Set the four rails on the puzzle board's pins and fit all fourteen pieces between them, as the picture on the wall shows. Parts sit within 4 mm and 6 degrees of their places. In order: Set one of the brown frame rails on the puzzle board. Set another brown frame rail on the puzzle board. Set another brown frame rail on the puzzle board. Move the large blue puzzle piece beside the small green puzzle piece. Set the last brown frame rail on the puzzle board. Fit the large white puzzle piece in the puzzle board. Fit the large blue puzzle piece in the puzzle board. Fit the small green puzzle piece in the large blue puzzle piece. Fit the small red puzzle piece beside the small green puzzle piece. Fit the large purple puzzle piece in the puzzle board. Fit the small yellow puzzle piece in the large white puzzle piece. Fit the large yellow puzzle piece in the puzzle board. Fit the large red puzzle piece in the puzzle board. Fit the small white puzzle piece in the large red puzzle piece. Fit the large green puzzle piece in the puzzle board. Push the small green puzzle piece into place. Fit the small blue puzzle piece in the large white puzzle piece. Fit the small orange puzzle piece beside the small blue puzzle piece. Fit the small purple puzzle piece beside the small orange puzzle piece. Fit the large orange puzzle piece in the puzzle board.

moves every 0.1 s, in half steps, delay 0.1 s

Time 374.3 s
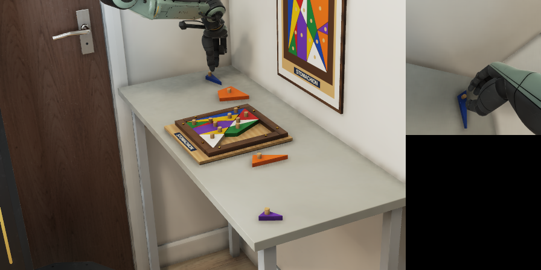C526 R495697797500600500508500600022t519535648i531576650m508576650r486548580e434609717

R492524500t500504500i500495500m500495500
R498518500500500500500t500504500i500495500m500495500
R500512500i500495500m500495500
Rt500504500i500494500m500495500
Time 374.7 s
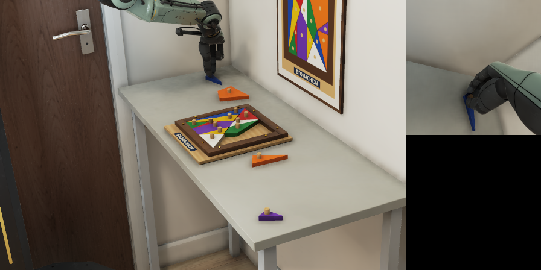C526 R492702797500600501509499600011t520540648i531570650m508570650r486548580e433609718

Rt500504500i500494500m500495500
Ri500494500m500495500
Rt500502499i499498499m500499499
R500502500t501506498i499498498m500499498r500500497
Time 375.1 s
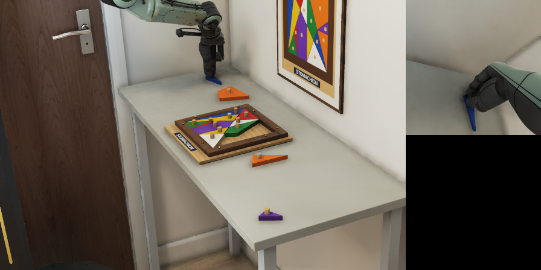C526 R493702797500600501509499600003t520543649i531565651m508565650r486548580e434609718

Rt501505498i499499498r500500496
R500498500
R500480500r500500497
R500462496i499497499r500500497
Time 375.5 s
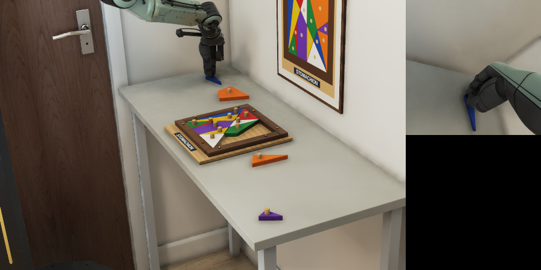C526 R493703797500600501509499600002t520544648i531565650m508565649r486548576e434609718

R502450484500504500500
R502448470500508500500t500505499m499497499r500501497
R504464440500514500500i499496499r500501497
R508486410500520500500t501506498r500501497
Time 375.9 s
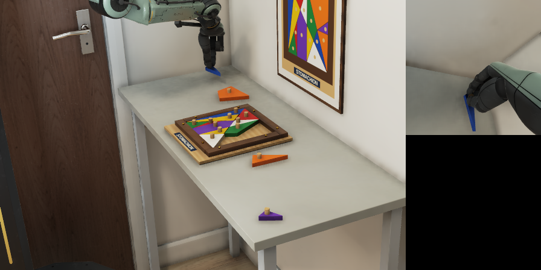C526 R493692794500600501512499599002t520544648i531565650m508565649r486549573e428615712

R510500388500526502500t501506498r500501497
R512502380500530502500m500497499
R512502376500530500500r500501498
R512502374498530500500
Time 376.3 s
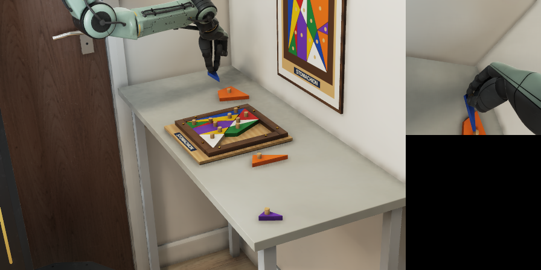C526 R495690771500600502530498595001t520544648i531565650m508564649r486550569e417625698

R510504374498530500500
R512504376500530500500
R512504374500530500500
R512502374498530500500
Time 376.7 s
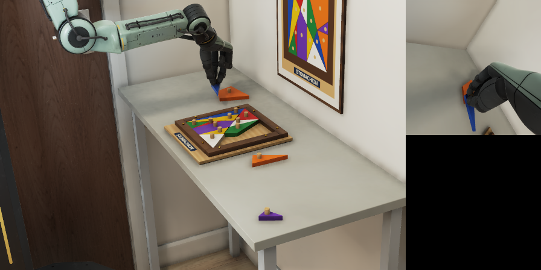C526 R498691744501600502551498586001t520544648i531565650m508564649r486551568e405630686

R512502374498530500500
R512502376498530500500
R512502376498530500500
R512504374498530502500
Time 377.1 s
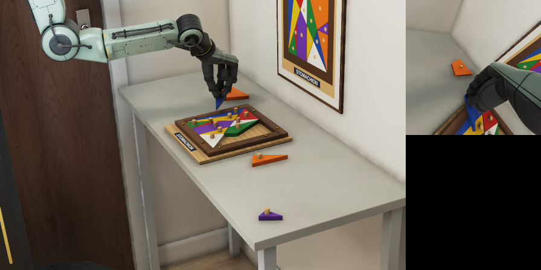C526 R501691716501600503569497572001t520544648i531565650m508564649r486551568e397632680

R514502374498530500500
R512504376498530500500
R510506382498528500500
R510506394498524500500
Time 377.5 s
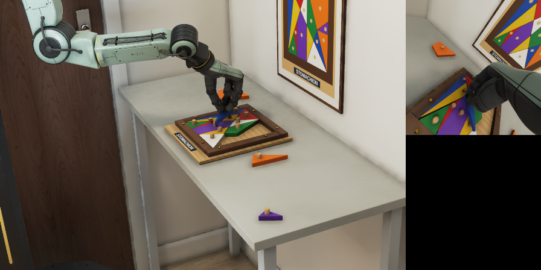C526 R504691689502600503584497555001t520544648i531565650m508564649r486551568e395632676

R508504422498518500500
R506504452498512500500
R504502476498506500500
hold
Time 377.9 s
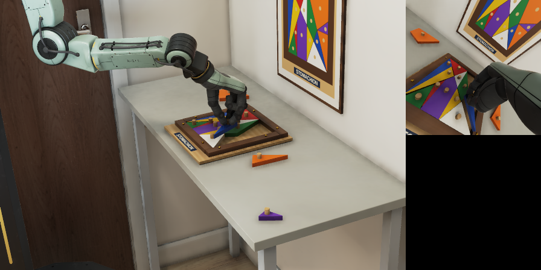C526 R505692672502600503591497542001t520544648i531565650m508564649r486551568e396632674

hold
hold
R498506500498496502500
R496514500498494502500
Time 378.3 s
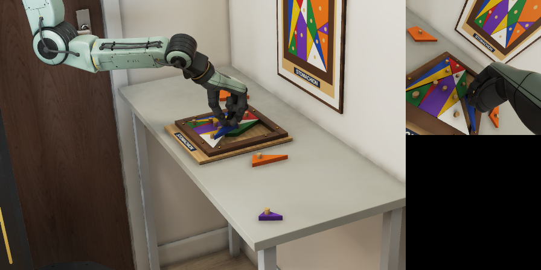C526 R506692671502600502591497541001t520544648i531565650m508564649r486551568e396632674

R498516502498496502500
R500514502
R500508500
hold
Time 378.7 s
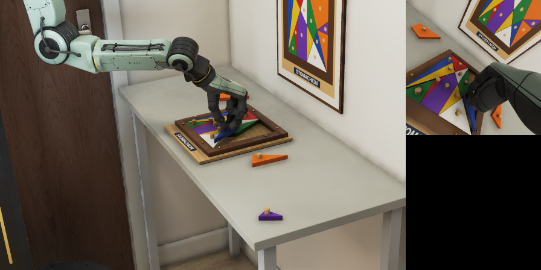C526 R505695671500600501590499544001t520544648i531565650m508564649r486551568e397632674

hold
hold
hold
R500500500502498498500
R500504498
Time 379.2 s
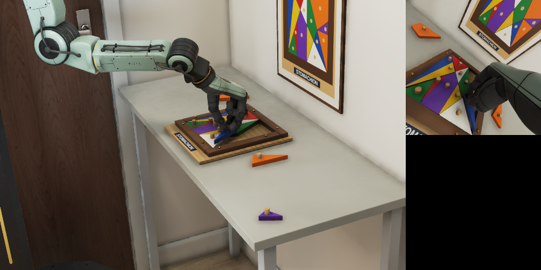C526 R505695671500600501590499544001t520544648i531565650m508564649r486551568e397632674

R500508500
R500510500
R500510500
R500510500
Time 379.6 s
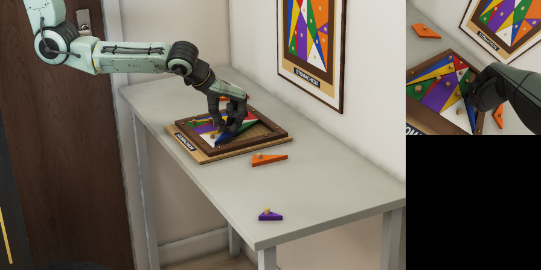C526 R505697671501600502589498545001t520544648i531565650m508564649r486551568e397632674

R500512500
R498510502
R496504502
R494502502
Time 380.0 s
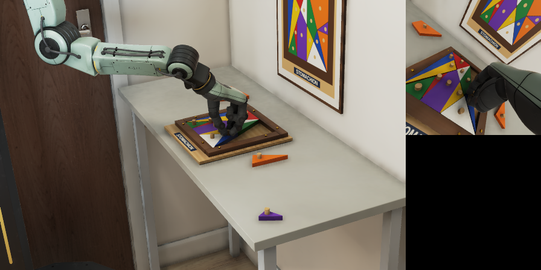C526 R505699671501600502589498545001t520544648i531565650m508564649r486551568e397632674

hold
hold
hold
Rt500505499i499497499m500499499r500501500
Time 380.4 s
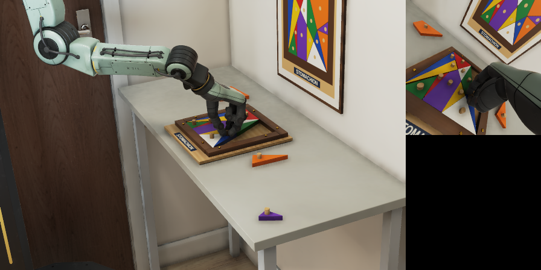C526 R504700671501600502589498545001t520544648i531565650m508564649r486551568e397632674

R500498500t500499500i500503500m500505500r500499504
Rt500493501i500507500m500511501r500499506
Rt500491501i500507500m500511501r500496509
Ri500510500m501509501r500498508
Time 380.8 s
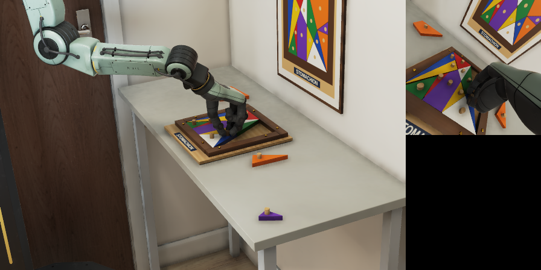C526 R504699671501600502589498545006t519543648i531568650m508568649r486550571e397632674

Ri500506500r500499506
Rm500501500
R500496500
R500478500
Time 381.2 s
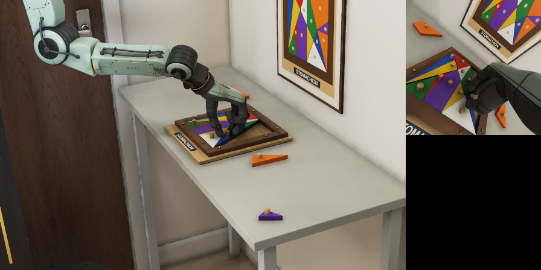C526 R504699671501600502589498545022t519536649i531577650m508577650r486548580e397632674

R500464498
R508470488500496500500
R518484474500488502500
R536494450500480502500
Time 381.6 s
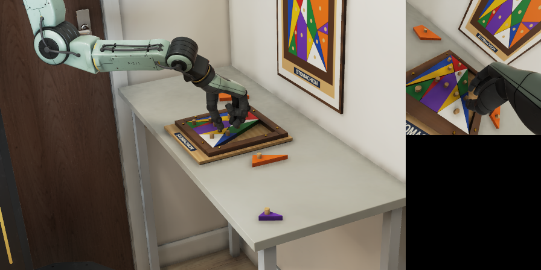C526 R506693669501600501588498547022t519535649i531577650m508577650r486548580e397632674

R550500430500474500500
R552502426498470500500
R548502430498472500500
R544504436500476500500
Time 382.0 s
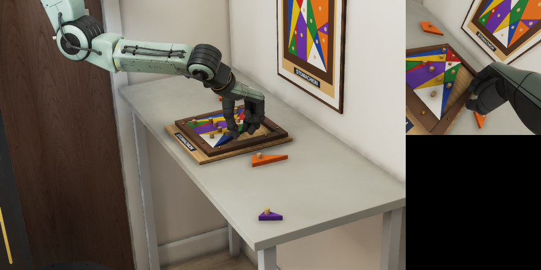C526 R516694654501600501577499564022t519535649i531577650m508577650r486548580e414627665

R536506448500480500500
R530508458498482500500
R528510460498484500500
R526510464498486500500
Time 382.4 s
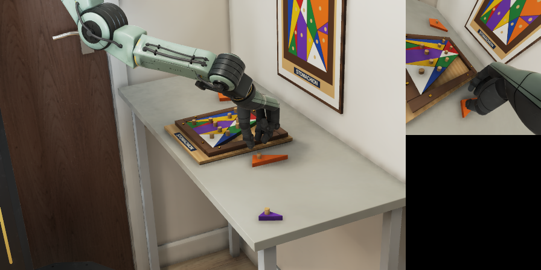C526 R524695643500600501566499576022t519535649i531577650m508577650r486548580e432617654

R522510470498488500500
R512506482
R504500494500498500500
R498500500
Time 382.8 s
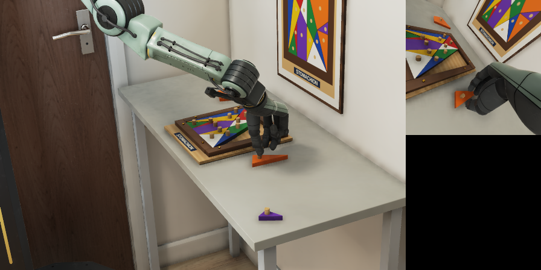C526 R528697638500600501560500580022t519535649i531577650m508577650r486548580e443606646

hold
Rt500502500i500499500m500499500
R492506506t500506500i500496500m500496500
R480512514498502500500t500507500i500495500m500495500
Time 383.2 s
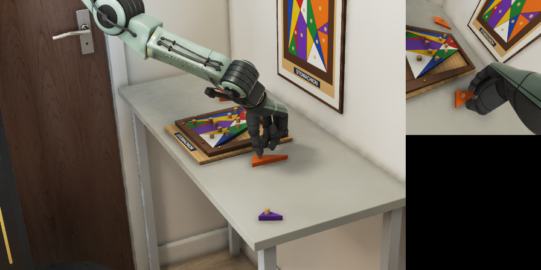C526 R528697638500600501560500580021t519536649i531576650m508576650r486548580e444606646

R480520514t500506500i500495500m500495500
R488524508t500506500i500495500m500495500
R496520502t500505500i500495500m500495500
R500514500t500505500i500495500m500495500
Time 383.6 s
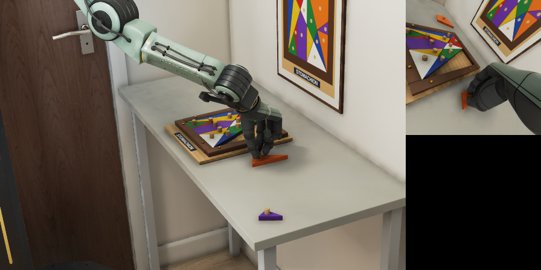C526 R524701640500600500560500580007t520544649i531570650m508570650r486548580e440610648

R500508500i500494500m500495500
Rt500503498i500499499m500499499
Rt500507497i499497498m500498498r500501498
Rt501509497m500498498r500500496
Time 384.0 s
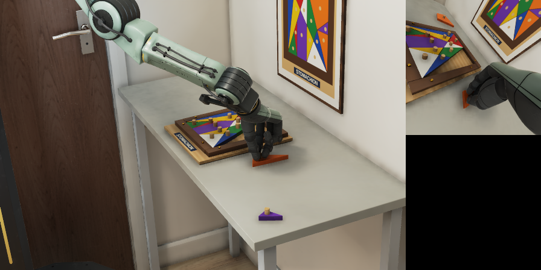C526 R524703640500600500560500580002t520545649i531567650m508567650r486548580e441609648

Rt501506498m500498499
Rr500500496
Rt500506498i499496499r500500497
R500488500t500507498m500497499r500500497
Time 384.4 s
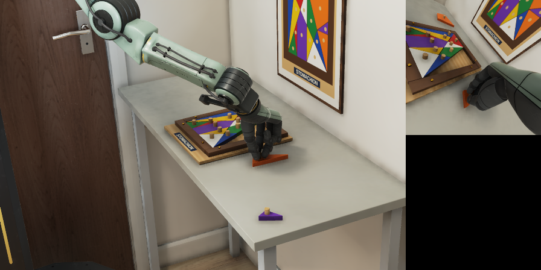C526 R524703640500600500560500580001t520547648i531568650m508567650r486549575e440609648

R500468500r500501497
R500454502500506500500t501507498r500501497
R498448506500514500500r500501497
R494458512500528500500r500501497
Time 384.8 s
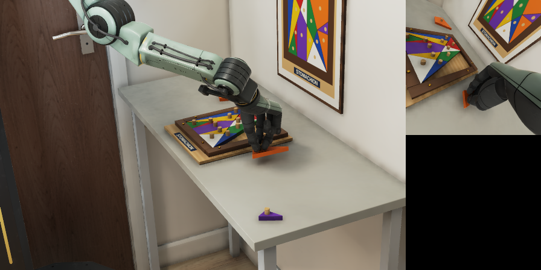C526 R524695640500600500563500578001t520547648i531567650m508567650r486549571e437613650

R492478518500546500500
R490492522500558500500
R490498522500560500500r500501498
R492500522500560500500
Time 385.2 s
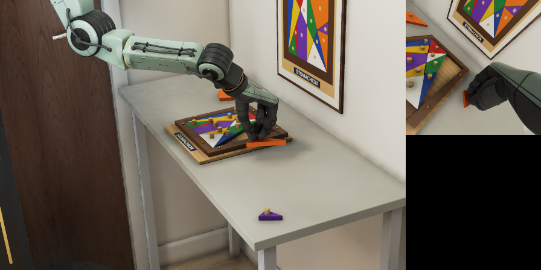C526 R522691644500600499587501550001t520547648i531568650m508567650r486550569e423622659

R492500522500558498500
R492500520498554498500
R492502520498550500500
R492502518500550500500
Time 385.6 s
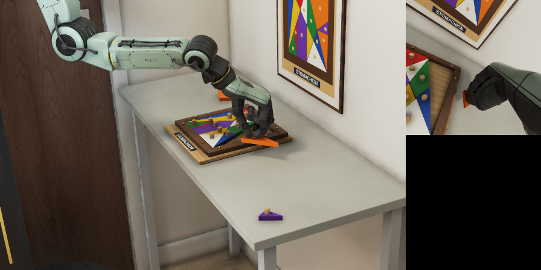C526 R520691649500600499600500509001t520547648i531568650m508567650r486551567e411628668

R494500518500548498500
R494500518500546498500
R492500518500548500500
R492500518498548500500
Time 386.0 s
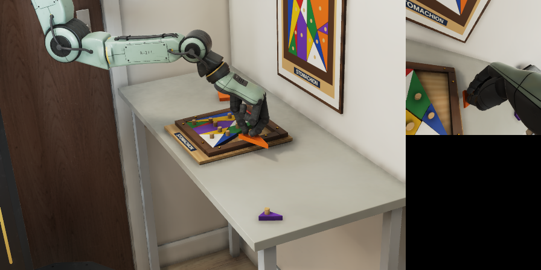C526 R519691652500600499596500473001t520547648i531568650m508567650r486551567e404630673

R494500518498548500500
R494500518500548500500
R494500518500550500500
R492502520500554500500
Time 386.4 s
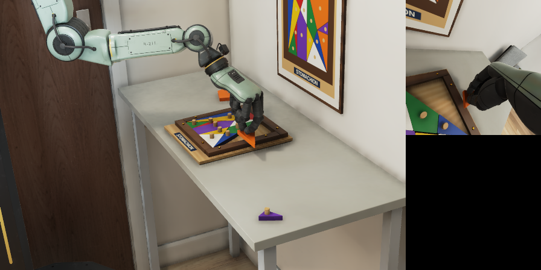C526 R517691656500600499579499439001t520547648i531568650m508567650r486551567e404630676

R490500522500558500500
R492500522500560500500
R492502524500564500500
R490502526500568500500
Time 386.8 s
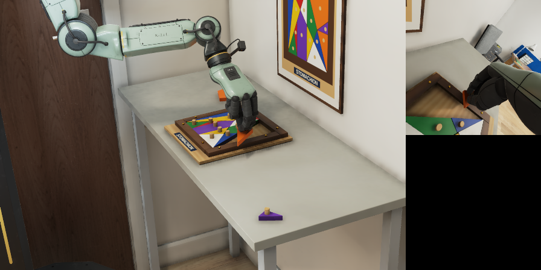C526 R515691661501600498545498411001t520547648i531568650m508567650r486551567e410629680

R490502526500568500500
R490502524500566502500
R492502518500550502500
R496502510502530502500
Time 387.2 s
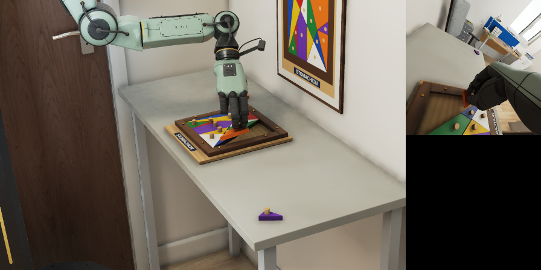C526 R513691666501600497497497400001t520547648i531568650m508567650r486551567e423624684

R498502504502514502500
R500500502
hold
hold
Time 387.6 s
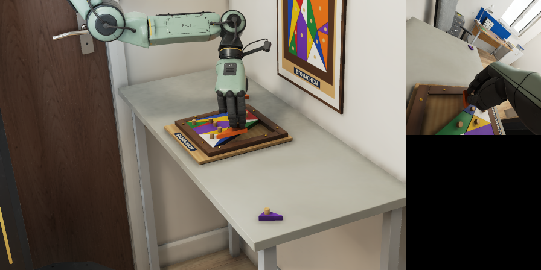C526 R512692667500600498487498401001t520547648i531568650m508567650r486551567e428622686

R502506504
R502512506
R502516504
R502518502
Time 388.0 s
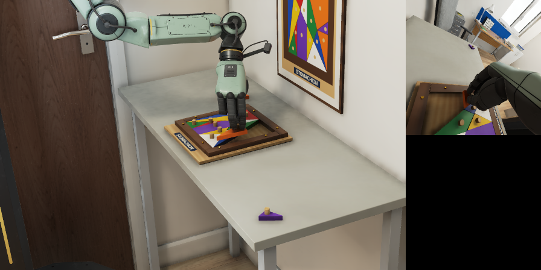C526 R513693668500600498487498401001t520547648i531568650m508567650r486551567e429621686

hold
R500502500
hold
hold
Rt501506498i499495498m500497498r500501500
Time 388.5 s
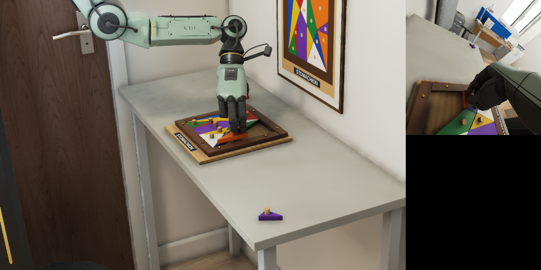C526 R513695668500600498487498401001t520547648i531568650m508567650r486551567e430621686

R498502500500498502500
R498504500
R500508500
R500510500
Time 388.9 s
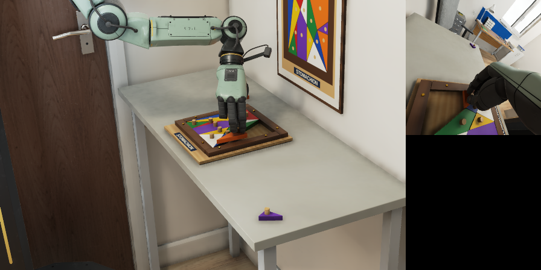C526 R512696668499600498488498401001t520547648i531567650m508567649r486552567e430621686

R500510500
R500512500
R500512500
R498508498
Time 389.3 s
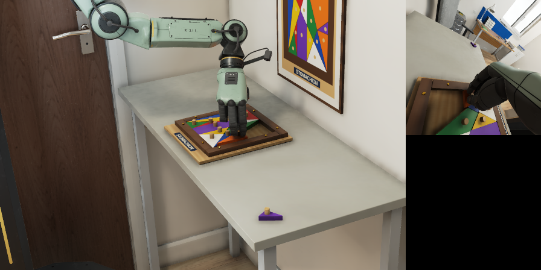C526 R513699668499600498488498401001t520547648i531567650m508567649r486552567e430620686

R494504496
R490502494
R490502494
R490502494
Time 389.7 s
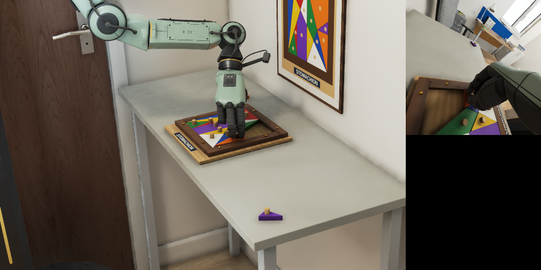C526 R511699667499600498488498401001t520547648i531567650m508567649r486552567e429621686

hold
R496502498498500500500
R498502498
hold
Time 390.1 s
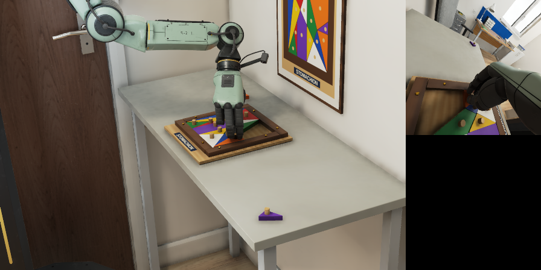C526 R510699666500600497488497401001t520547648i531567650m508567649r486552567e428622685

Rt500505499m500498500
Rt500502500i500498500m500499500
R500500500t500499500i500501500m500500499
Rm500501500
R500500500
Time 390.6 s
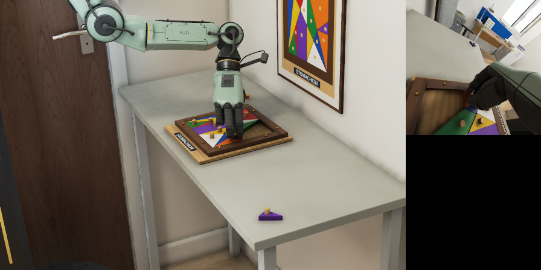C526 R510699666500600497488497401002t520546649i531568650m508567650r486552567e428622685

Rt500499500i500501500m500501500
Rt500498500i500502500m500502500
Rt500493500i500506500m500507500r500499502
R500498500t500489500i500509500m500511500r500498506
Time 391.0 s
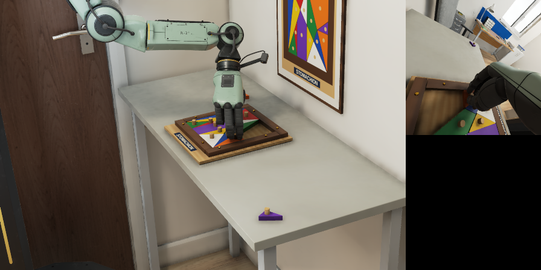C526 R510699666499600497488497401005t520545648i531570650m508568649r486552567e428622685

R500482500t500488500i500506500m500508500
R500466498t500494500m500503500r500499506
R502468486500496500500t500499500r500499506
R502478470500494500500t500502500r500499506
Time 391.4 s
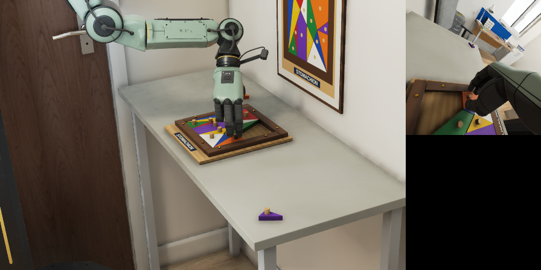C526 R510697666499600497488497401024t520534648i531577650m508578649r486550573e427622685

R506490442502490500500
R510498416502482500500r500499502
R510500396500478500500
R512500384500478500500
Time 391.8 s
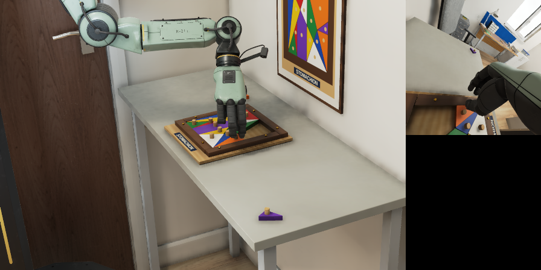C526 R512693654499600498497498400022t520535648i531577650m508577649r486549579e424624680

R512500382500476500500
R512502382500476498500
R512502382500476498500
R512500382500476498500
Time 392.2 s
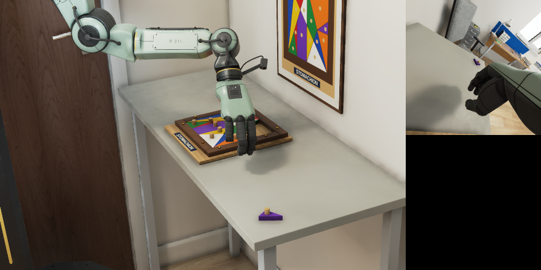C526 R514693631499600499513499401022t520535648i531577650m508577649r486548579e422624671

R512500380500476498500
R512500380500476498500
R512502382498476498500
R514504382498476498500
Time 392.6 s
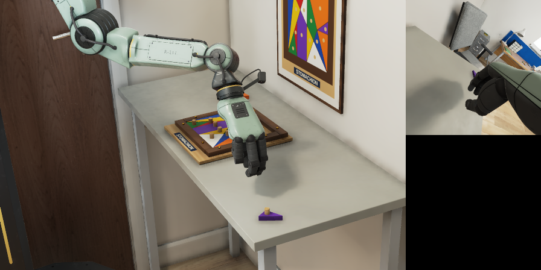C526 R518693602499600501533501406022t520535648i531577650m508577649r486548579e425622660

R512510388500478498500
R510514400500480498500
R508514426500486498500
R506510454500492498500
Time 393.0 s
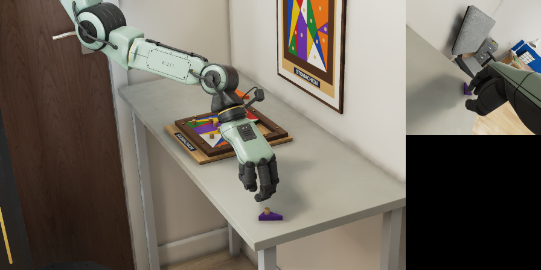C526 R520696578499600501549501413022t520535648i531577650m508577649r486548579e432614646

R502506480498496498500
hold
R500500502
hold
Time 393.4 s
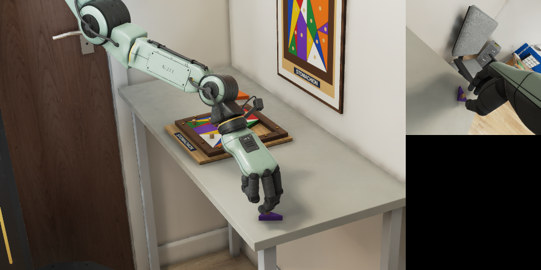C526 R521697571500600501552501415022t520535648i531577650m508577649r486548579e435610641

R502500502i500498500
R510506508t500504500i500495500m500496500
R520514512
R518520510i500495500m500496500
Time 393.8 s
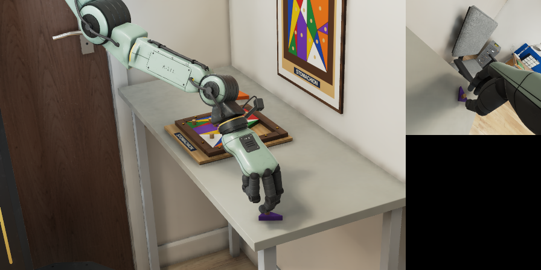C526 R521697572500600500552500415022t520536648i531576650m508577649r486548579e436609641

R510522506t499503500i500495500m500496500
R502518502t499503500i500495500m500496500
R500508500t500503500i499494500m500496500
R500502500t500504500i499494500m500496500
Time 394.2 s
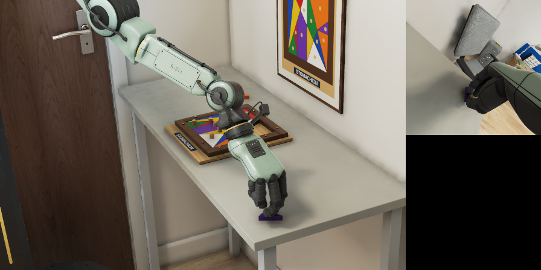C526 R525702574500600500552500415012t520540648i531570650m508571649r486548579e441604639

Rt500504500i500494499m500496500
R500502502t500499500m500496500
Rt501500500i500499500m500501500
Rt501504499i499499500m500499499
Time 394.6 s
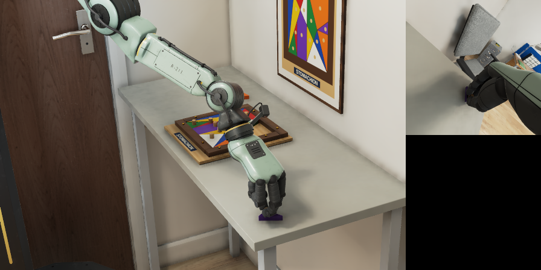C526 R525703574500600500552500415003t519542649i531563650m508566650r486548579e442603638

Rt501510497i499498499m500498498r500500497
Rt501508498i499497499m500497499r500500496
Ri499496499
R500492498i499496499r500500497
